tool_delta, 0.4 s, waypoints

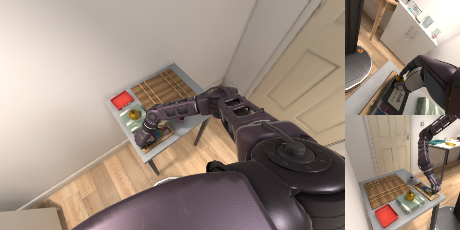R -128 683 219, 1 100 0, -74 1 -68, 9, tips 13 24 105, 13 55 106, 5 36 62, -8 34 55, -18 33 50. Base. Head -22 61. Camera 1507, 0 87 49, 100 0 0

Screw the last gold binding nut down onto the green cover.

R500502499499500467491t500506498i501491498m500500499r500500499l500500500 B500500500
